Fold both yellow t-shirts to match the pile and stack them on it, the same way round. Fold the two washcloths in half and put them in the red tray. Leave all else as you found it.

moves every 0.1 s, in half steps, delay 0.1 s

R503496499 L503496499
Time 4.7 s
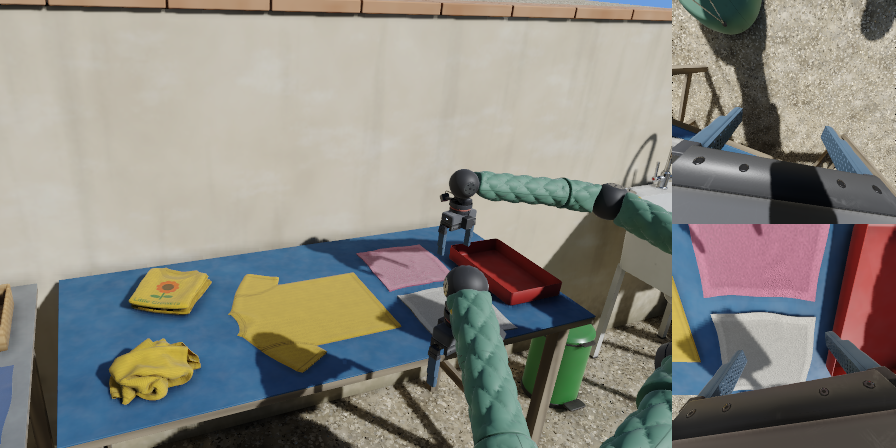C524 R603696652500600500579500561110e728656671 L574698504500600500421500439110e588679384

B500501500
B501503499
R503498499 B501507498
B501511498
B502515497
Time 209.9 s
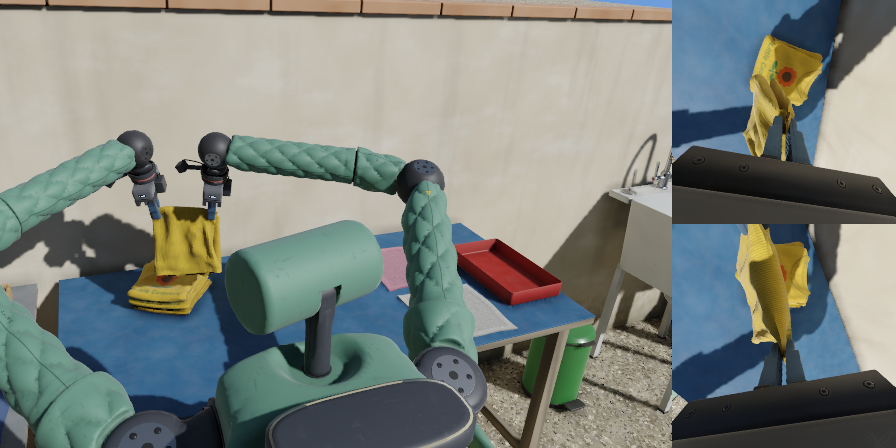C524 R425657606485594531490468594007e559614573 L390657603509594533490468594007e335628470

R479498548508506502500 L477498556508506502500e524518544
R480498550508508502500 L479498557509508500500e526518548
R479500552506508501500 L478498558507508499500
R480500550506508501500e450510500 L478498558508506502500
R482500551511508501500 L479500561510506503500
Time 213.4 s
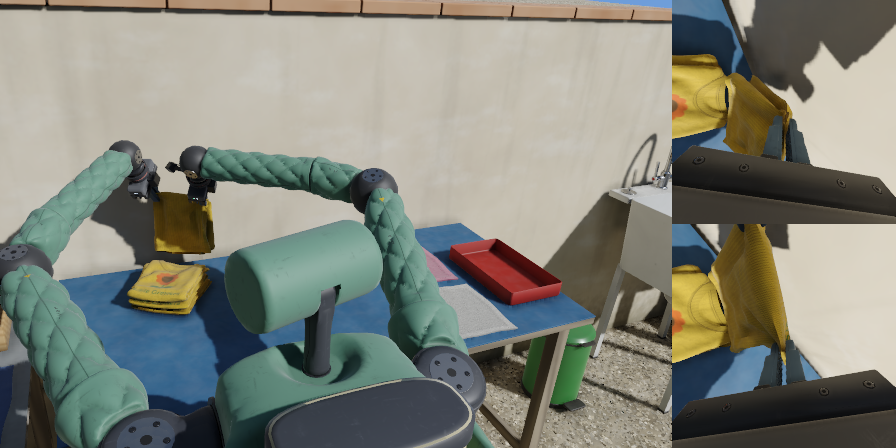C524 R409667654493578562506439579007e532621573 L373667657517578560506438579007e354645499

hold
hold
hold
hold
R503502499 L503502499
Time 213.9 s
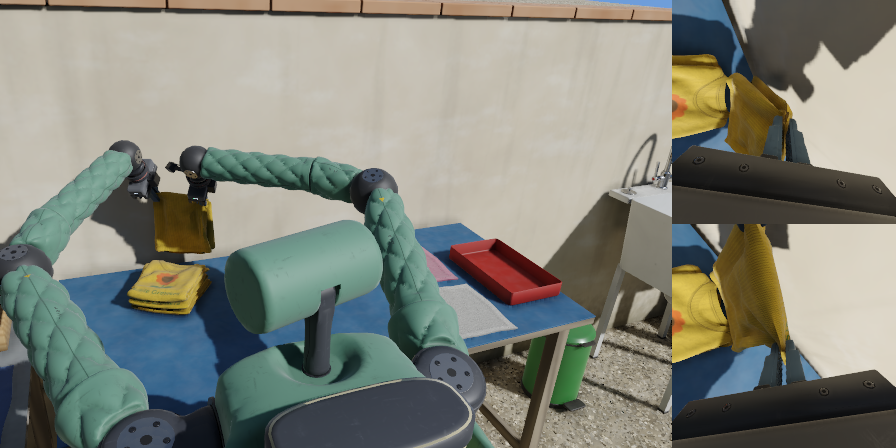C524 R409667654493578562506439579007e532621573 L373667657517578560506438579007e354645499

R502510501502502501500 L502508501503500499500
R501522503504502500500 L501520503504500500500e513524518
R500532504507500499500 L501530503507500499500e508528515
R500538500509500500500 L503536499509502500500
R504540493509500500500 L501538494509502500500
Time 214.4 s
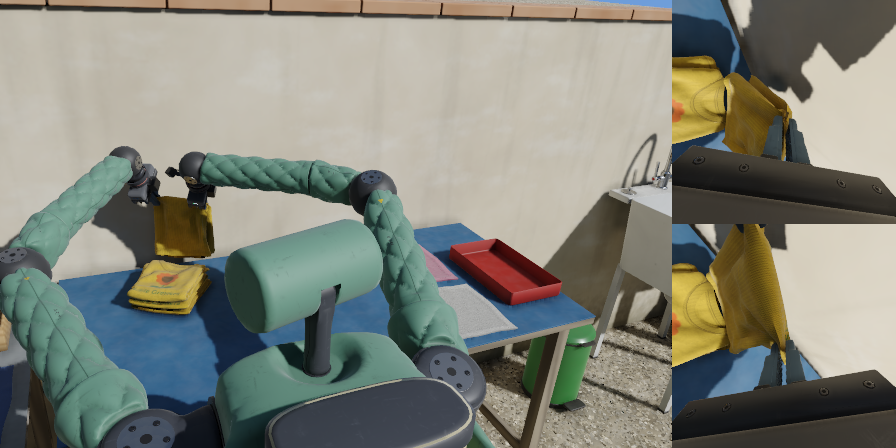C524 R409672655493577564507437577007e532623574 L373672658517577562506437577007e353647498

R502532483507500499500e486522504 L502532483507500499500
R501528473507500499500e486516501 L502528471507500499500
R501518464 L499518463
R501516460503500499500 L499516459504500500500
R501512460503500499500 L502512458
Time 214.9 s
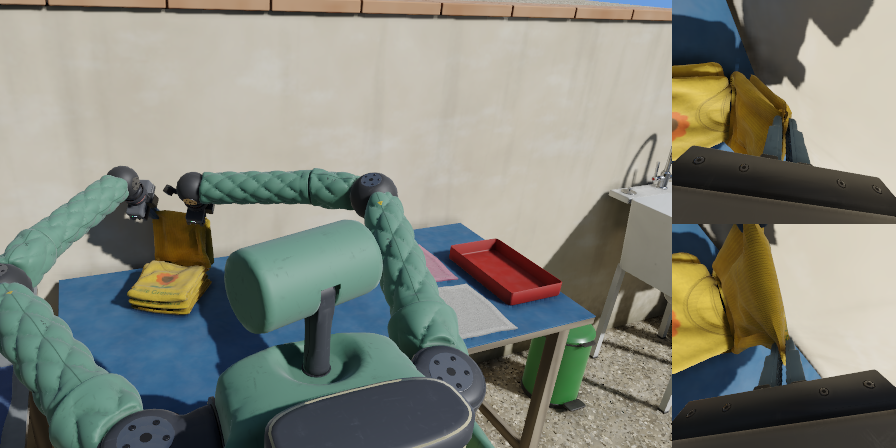C524 R408681650494573569506432573007e533624574 L372681653518573566506432573007e345653491

R500514457 L500512457503500499500e480514478
R500512457502500501500e487512502 L499512459
R499514459e486510501 L498512458503500499500
R498516461502500501500 L499516459
R499522459 L499522459502502501500
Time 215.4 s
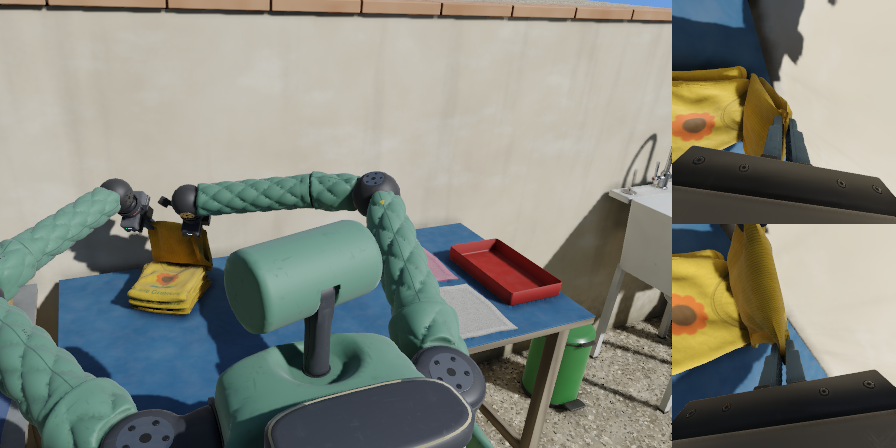C524 R407685640493571570506430571007e534623574 L372685643518571568506430571007e336653481

R500522462503500499500 L500520462502502501500
R500520462 L502520462503500499500
R500520462 L500520462
R500520462 L500520462502500501500
R501522464502500501500e481516501 L499520463
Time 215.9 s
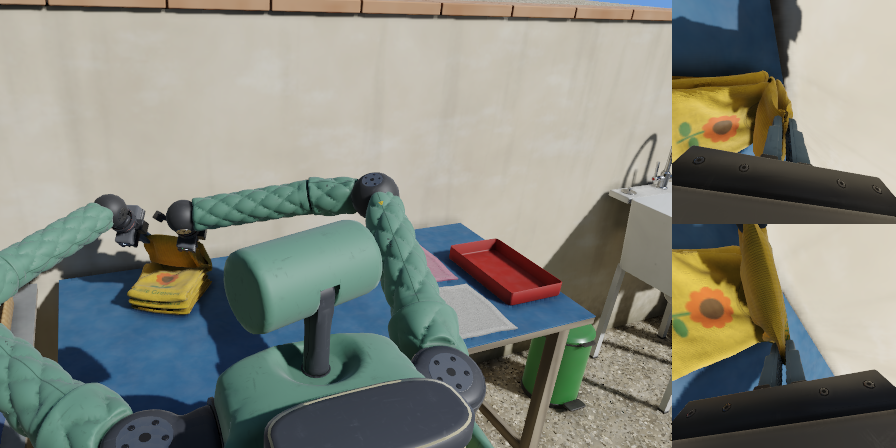C524 R407691630494570571506429570007e534624575 L371692633518570569505429570007e330657471

R501524464e479514500 L501522464503502499500
R499524463503500499500 L501524464
R499526463503502499500 L501524464503500499500
R500524466504500500500 L500524466504500500500
R500524466504500500500 L500524466504500500500
